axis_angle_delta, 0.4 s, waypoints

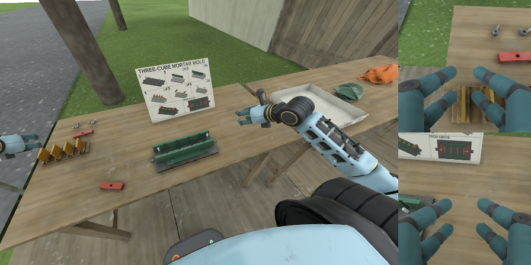R 471 -370 176, 76 11 -64, 14 -99 0, 30, tips 19 -23 131, 19 23 132, -19 23 131, -19 -23 131. L 705 520 104, 70 3 -72, 4 -100 0, 19, tips 19 18 131, 19 -17 131, -19 -17 131, -19 17 131. Base. Camera 125 -28 562, 62 -24 -75, -36 -93 0

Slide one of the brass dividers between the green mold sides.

right position: 0.0 0.0 0.0; gripper: 3.0; index: 0.0 0.1 0.0; middle: 0.0 0.1 0.0; ring: 0.0 -0.1 0.0
left position: -0.5 0.1 -1.7; rotation: 0.24 0.69 0.68 0.7; gripper: 1.9; thumb: 0.0 -0.1 0.0; index: 0.0 0.0 0.0; middle: 0.0 0.0 0.0; ring: 0.0 0.0 0.0
